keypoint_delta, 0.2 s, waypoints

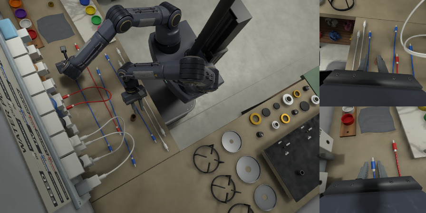R -282 1185 573, -31 76 57, 87 0 49, 26. L 103 1117 306, 32 76 -56, -87 0 -49, 26. Base. Camera 2087, 18 94 28, 98 -18 0

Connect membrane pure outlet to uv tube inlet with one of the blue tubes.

R503518501498500497498500499 L500500500 B500500500
